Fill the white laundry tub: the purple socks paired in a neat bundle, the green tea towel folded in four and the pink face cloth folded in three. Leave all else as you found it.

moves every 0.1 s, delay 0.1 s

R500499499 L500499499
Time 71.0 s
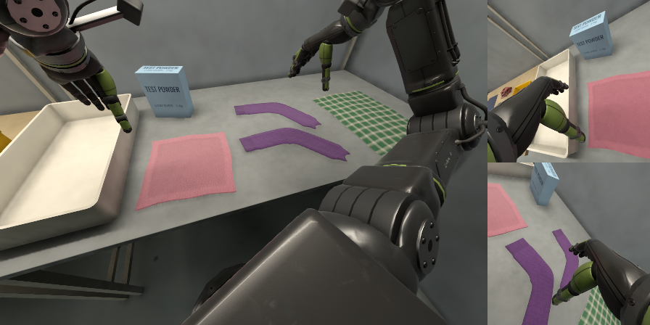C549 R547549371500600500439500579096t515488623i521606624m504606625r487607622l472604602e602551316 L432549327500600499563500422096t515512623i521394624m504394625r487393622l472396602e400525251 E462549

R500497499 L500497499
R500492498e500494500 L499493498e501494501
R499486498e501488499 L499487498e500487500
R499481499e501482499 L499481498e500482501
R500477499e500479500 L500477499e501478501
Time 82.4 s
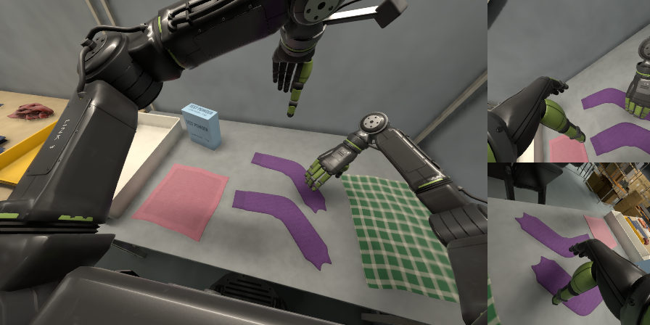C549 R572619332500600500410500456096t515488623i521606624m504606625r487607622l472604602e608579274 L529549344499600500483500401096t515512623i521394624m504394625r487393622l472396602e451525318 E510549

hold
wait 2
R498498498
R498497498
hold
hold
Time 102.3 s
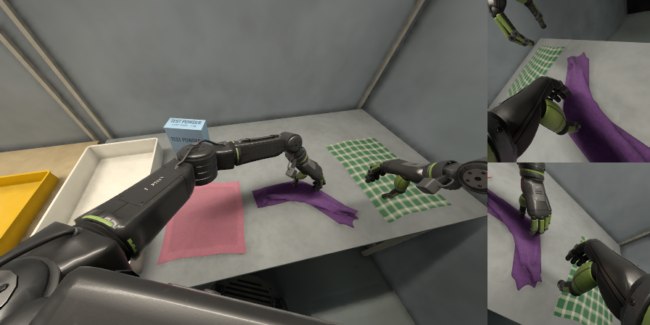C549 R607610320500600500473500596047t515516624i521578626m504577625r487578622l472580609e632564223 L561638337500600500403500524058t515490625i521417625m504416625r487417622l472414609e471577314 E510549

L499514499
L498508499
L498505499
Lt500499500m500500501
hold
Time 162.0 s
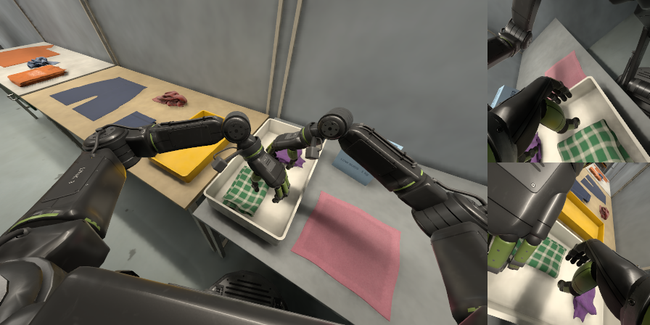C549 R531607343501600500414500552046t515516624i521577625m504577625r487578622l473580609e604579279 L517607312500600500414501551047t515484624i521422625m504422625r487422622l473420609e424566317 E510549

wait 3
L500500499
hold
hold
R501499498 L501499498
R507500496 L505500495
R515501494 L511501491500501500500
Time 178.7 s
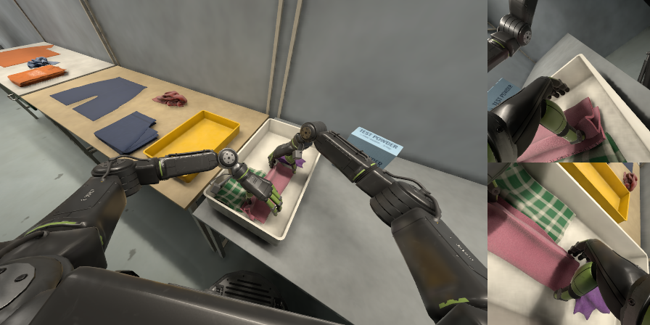C549 R541636361518598489416521550087t515497624i521597625m505599625r488597622l472598606e587582288 L517637315523596486417528549091t517509622i521403625m504403626r487402622l472404606e419585309 E510549

R497472500502500503500 L496472501502500503500t498495502
R500461499502500504500m500499500 L497461499503500505500t498495502e498474510
R506454494503500505500m500499500 L492454497504500506500e494468509
R517455486503500505500 L480455494504500507500e484467503
R527461479503500506500 L469462490504500508500
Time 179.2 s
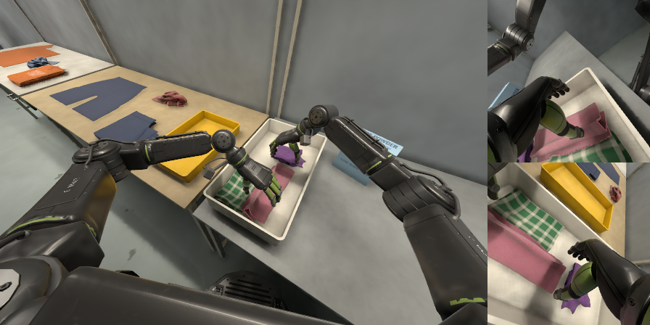C549 R542617360512599493415514551086t515497624i521597625m504597625r488597622l472598606e591577288 L512618316516598491416518550086t515504624i521403625m504403626r487402622l472404606e416573312 E510549

R535470474503500506500 L460470488504500507500
R539476471503500505500 L456476487504500507500
R538479472502500504500 L456480487503500506500
R533482476502500504500 L462484489503501505500
R524487483501500503500e519494480 L472488492502501504500
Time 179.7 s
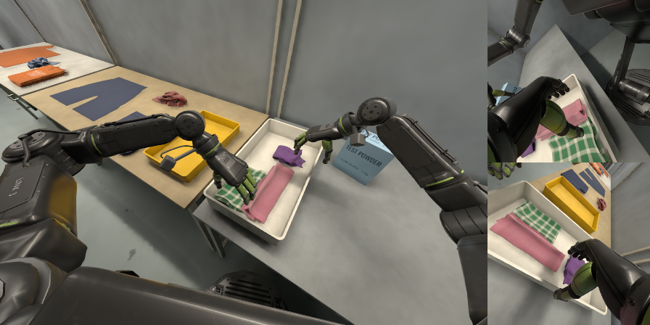C549 R561603347502600499414502551086t515496624i521597625m504597625r488597622l472598606e611575274 L490603310504600499414504551086t515504624i521403625m504403626r487402622l472404606e399561306 E510549

R514493489500500502500 L483492495501500503500
R506496496
hold
L500499500
hold
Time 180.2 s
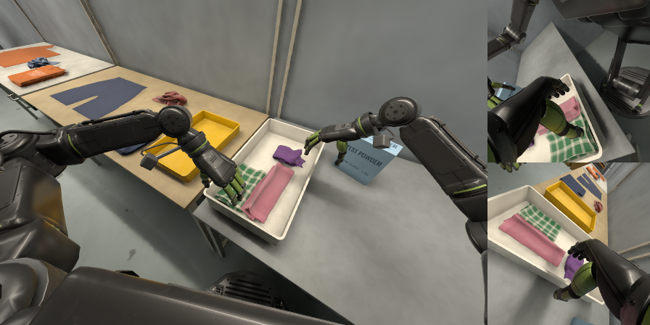C549 R566600344500600500414500551086t515496624i521597625m504597625r488597622l472598606e617573268 L484601309500600500414500551086t515504624i521403625m504403626r487402622l472404606e393558301 E510549

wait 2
R501499498 L500500498
hold
R500499498
hold
L500499499
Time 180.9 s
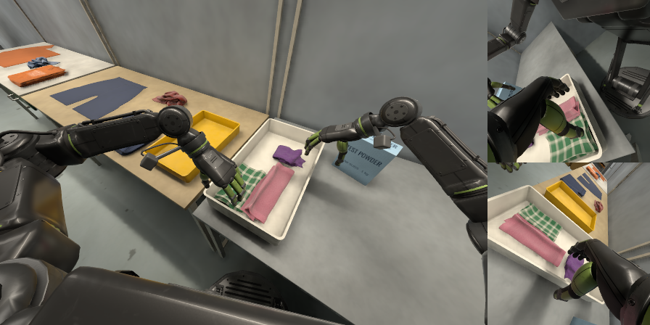C549 R566600343500600500414500551086t515496624i521597625m504597625r488597622l472598606e617573267 L484601309500600500414500551086t515504624i521403625m504403626r487402622l472404606e393558301 E510549

R499500499t500507500i500495500m500495500r500495500l500496502 L501499499t500493501i500507501m500504500r500504500l500504502
R494502501t500514500i500488500m500488500r500488500l500490504 L507502501t500486501i500514501m500511500r500511500l500511503e507499506
R486505504t500514500i500488500m500488500r500488500l500489503 L515505504t500487500i500513500m500511500r500512500l500512502e514498512
R475509508t500513500i500488500m500488500r500488500l500489502 L526508509t500490500i500510500m500512500r500511500l500512501e525504519
R466513511500500499500t500512500i500488500m500488500r500488500l500489500 L535512512t500491500i500510500m500512500r500512500l500507499e533508523
R460515513t500511500i500488500m500488500r500488500l500489500 L542515515500500500500t500490500i500512500m500512500r500512500l500509499
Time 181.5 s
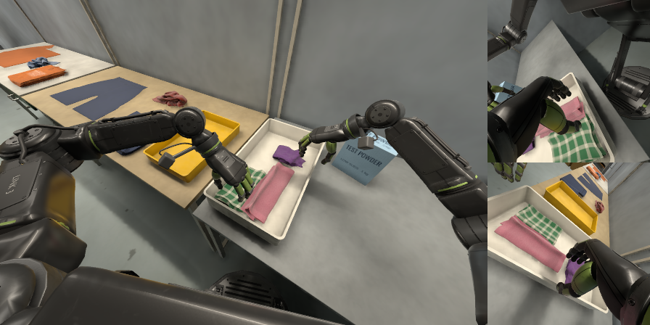C549 R558603346500600500414500551055t515513624i521582625m504582625r488583622l472584610e614575271 L492604312500600500414500551057t515490625i521418626m504417626r487416622l473419610e399558306 E510549

R458517513t500509500i500488500m500488500r500488500l500489500 L544518515t500491500i500512500m500513500r500512500l500510500
R461524512t500509500i500489500m500489500r500489500l500489500 L541524513t500491500i500506500m500512500r500512500l500510500
R466532510t500507500i500494500m500495500r500495500l500496500 L535531511501500500500t500490500i500506500m500506500r500506500l500505500
R477537506t500502500i500496500m500496500r500496500l500496500 L524537507t500498499i500503499m500501499r500505500l500503500
R487540503t500503500 L512541503t501484496i500512497m500505498e516519501
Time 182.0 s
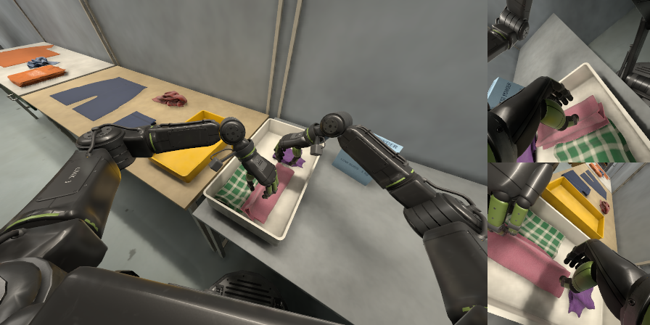C549 R538617353501600500414501551026t515526624i521566626m504567625r488567622l472570609e601581280 L514618319499600500414499551028t515475625i521432626m504433626r487432622l472431609e421565316 E510549

R495534501t500505499i500495499m500497499 L504534501t500496499i500503499m500502499
R499523499t500502500i500499500m500499500 L501523500t501482495i500508498m500506499
R500511499i500501500 L500511499t499504502i500496502m500499501
L499503499t500495499i500502500m500501500
Lt499509503i500495502m500498501
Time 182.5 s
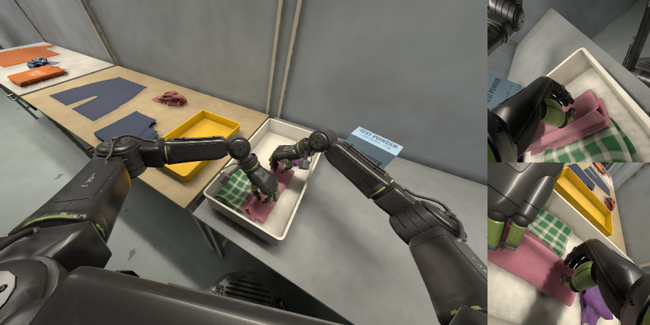C549 R536631354501600500414501551021t515529624i521565625m504565625r488566622l472568610e597588279 L516632320499600500414499551012t515465623i521438625m504436625r487434622l472432609e425573316 E510549

hold
R500499499 L499500499
R499506499 L498506500m500499500
R497514500500499499500 L496514502500499500500
R496517500 L496517502
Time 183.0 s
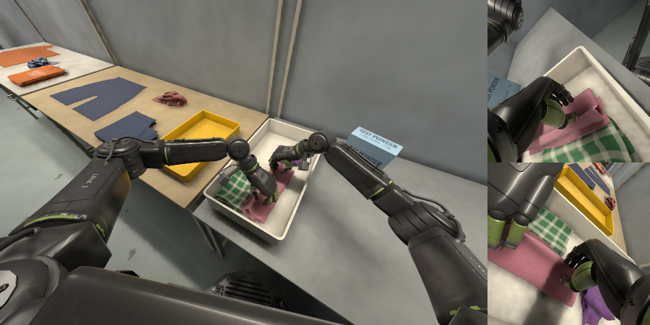C549 R536633354501600500414501551022t515529624i521566625m504565626r488566622l472568610e597588279 L515634320499600500414499551021t515471624i521435626m504435625r487434622l472432609e425574316 E510549

R497516501500500500500 L497516501
R499514500 L498513500
R500511499 L499510499
R500506498 L500504498
R501504498 L500499499
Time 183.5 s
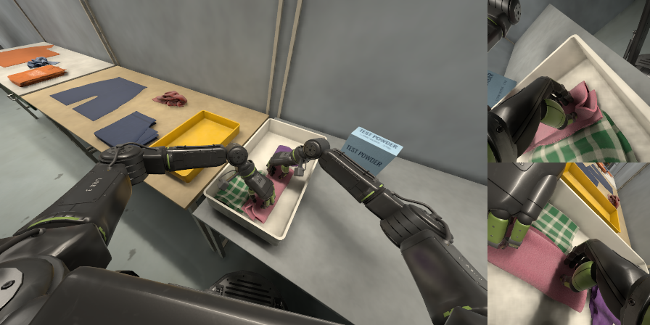C549 R535641355501600500414501551022t515528624i521565625m504565625r488565622l472568610e594592279 L514641321499600500414499551022t514472624i521435626m504435625r487434622l472432609e425578315 E510549

Rm500501500 L500499499t501500500
R501503499 Lt502500500
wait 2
R502503498t500490500i499510500m500511500r499511500l500509500 Lt502510500i500491500m500491501r500491500l500491500
R503502497t500488500i499512500m500513500r499513500 L503500497t502511499m500491500
R505502496t500487500i499513500m500514500r499513500 L506500495t502512500
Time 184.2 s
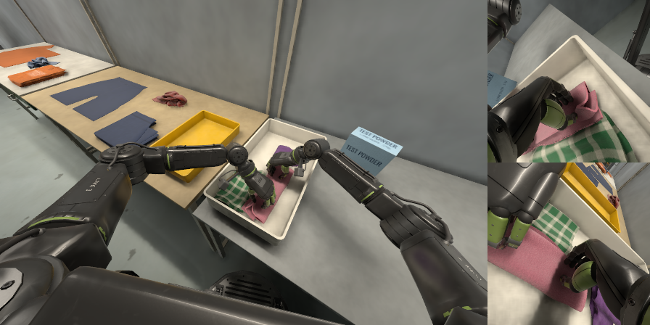C549 R535641355501600500414500550027t515526624i521568625m504569624r487570622l472572610e594592279 L514640321499600500414499551029t515475624i521431626m504431626r487430622l472428610e425578315 E510549

R507501495t500490500i500511500m500510500r500508500 L509501493t502509500
R509501494t500493500m500506501 L511500492t502506500
R509501494t501500500m500505500r501500500l500498500 L513500491t502502500
R510501493t501518498i500491500m500496500r500493500 L513500491t502498500
R509501493t503535492i500481498m500489499r500492500 L511500492t501493500i500505499m500501500r500507500l500507500
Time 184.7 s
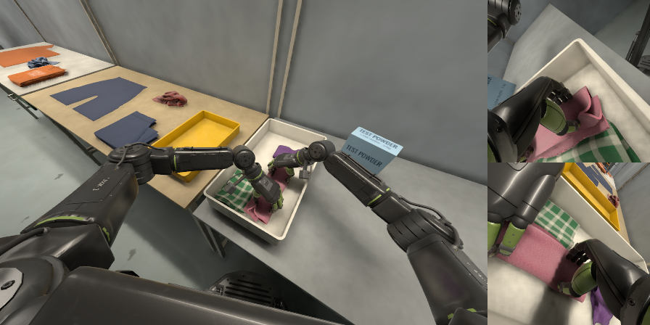C549 R538641352500600500414500550052t515515624i521581625m504582625r488580622l472576610e597592277 L520641318499600500414499551047t515488624i521426626m504426625r487425622l472423609e429578316 E510549

R507501495t504546482i499473494m500485497 L509500493t501482498i500509498m500504499
R505501496t504533485i499479494m500488497r500495500l501498500 L506501495t502473495i500514497m500506498
R503501497t501514495i500487497m500492499r500494500l501494500 L502501497t502476495i500511497m500506498r500503500l500503500
R502501498t500503501i500490499m500496501r500494500 Lt501489498i500506499m500505500r500504500l500504500
Rt499496503i500493499m500498501r500495500l500495500 L500499499t500501502i500501501r500505500l500505500
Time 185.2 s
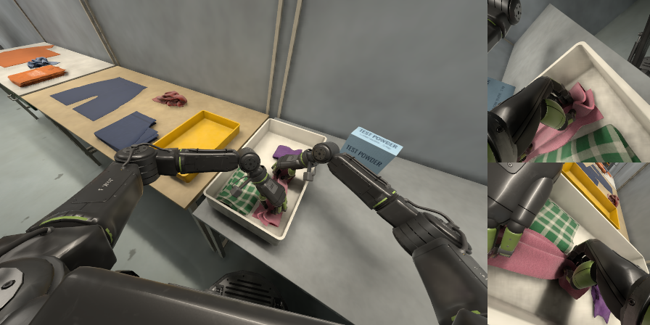C549 R541641351500600500414500551006t517547617i521567624m504569623r487570622l473571610e599592275 L523641316499600500414499551013t516464620i521439623m504432623r487433622l472431609e432579316 E510549

Rt499493504i500495500m500498501r500495500l500495500 Lt500506502r500505500l500505500
Rt499493503r500495500 Lt500506502m500502501r500505500l500504500
Rt499493502i500499500m500499500 Lt500505502i500500501r500504500l500504500
Rt499495502i500499500m500499500r500497500l500498500 Lt500504502
Rt499495502 Lm500501500r500502500
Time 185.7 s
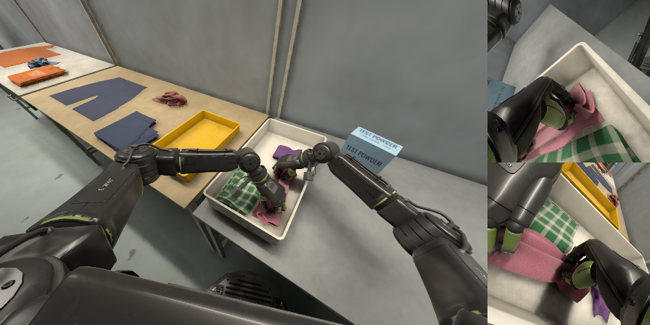C549 R541641351500600500414500551012t516539622i521564625m504567624r487563622l473565610e599592275 L524641316499600500414499551016t515468623i521439625m504435625r487440622l472438610e432579316 E510549

Rt499496502i500500501m500500501 Li500501500m500502500r500503500l500502500
R501500499t500496501 L499499499l500502500
R501494499r500499500l500499500 L499493499t500503501
R500485499r500498500l500498500 L499484499m500501500l501502500
R500471499 L500472499r500501500
R500460499 L499462499t500504500i500491500m500494500r500490500l500492500
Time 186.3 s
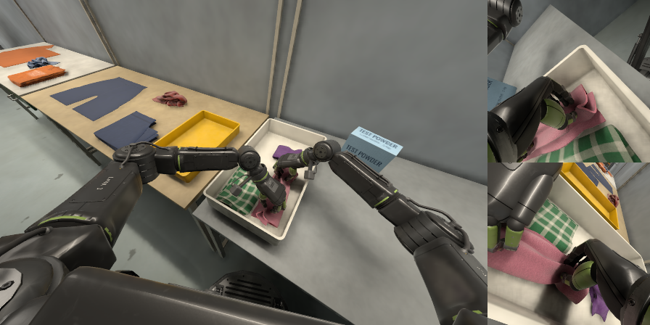C549 R541638351501600500414501551018t516533624i521564626m504567625r488561622l473563610e600591275 L523638316499600500414499551017t515471624i521440625m504437625r487443622l472441609e432578316 E510549

R500454498 L497454498t500510500i500485500m500488500r500485499l500486500e495476506
R501451497t499487501i500510500m500507500r500513500l500510500 L493453496t500509500e493474505
R507456493 L482458494m500494500r500490500l501490500
R514464489r500513500l501510500 L469466492l500493500
R518474485t500495500l500508499 L460474490
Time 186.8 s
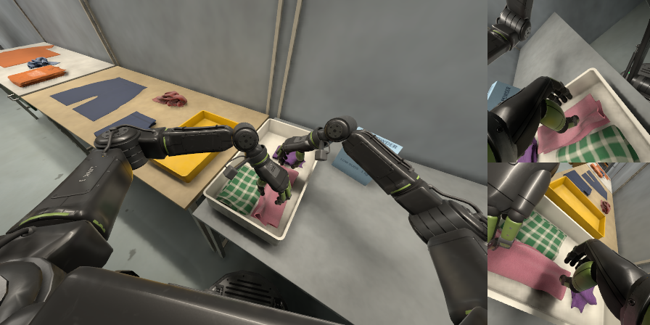C549 R543615349501600500414501551033t515524624i521571626m504572625r487569622l472569610e604582277 L520615314499600500414499551039t515480624i521426625m504426625r487428621l473428610e426566318 E510549

R521481483m500501500 L456482488
R522484483 L454486487
R522485484l500501500 L454486487e459491478
R521486485 L457487489e462488477
R519488485 L461488490e466491476
